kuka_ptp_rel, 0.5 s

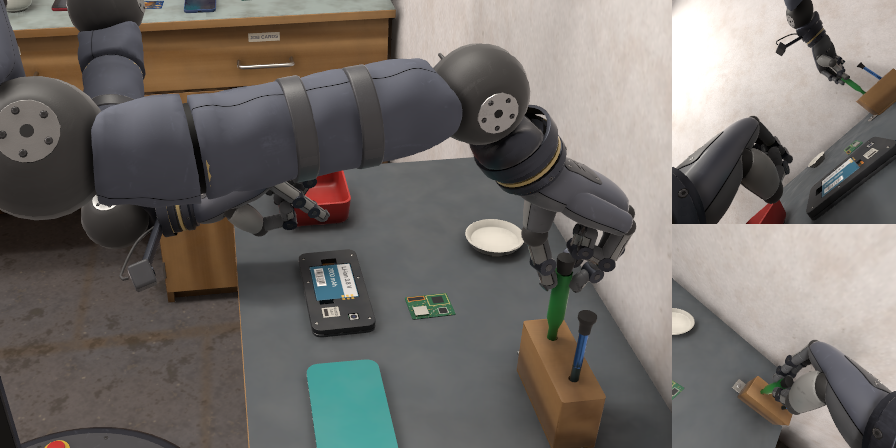R joints 40 28 -37 70 41 -56 2, 666 -229 1016, 0 0 -100, 95 31 0, 6, tips 15 34 124, 25 53 125, 6 56 125, -10 43 56, -22 42 51. L joints 12 -3 -82 62 -85 -90 105, 429 -50 955, 84 25 -49, -51 3 -86, 0, tips 21 -44 80, 18 -48 125, 6 -43 74, -10 -40 67, -22 -39 60. Torso joints 924. Base. Camera 509 -868 1489, -6 83 -56, 100 7 -1

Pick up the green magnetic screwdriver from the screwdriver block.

R: PTP_REL {A1 0.50, A2 0.49, A3 0.24, A4 1.42, A5 0.15, A6 -1.54, A7 0.57}
R: GRIP(0.0)
